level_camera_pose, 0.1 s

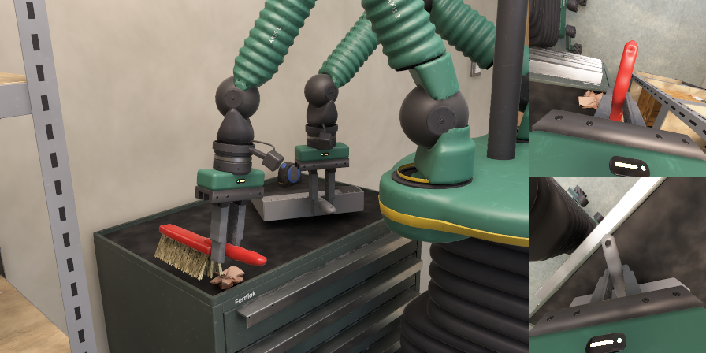R 111 413 1143, -1 100 -1, -98 -1 -21, 22. L -83 379 843, -13 98 -12, -72 -17 -67, 21. Base. Camera 474, -1 28 96, 100 4 0
R528603536499600499402499479022 L479595461487598488428483433021 B500500500

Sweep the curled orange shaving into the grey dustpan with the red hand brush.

R535603539500600500410500456000 L479594461487598489428482433000
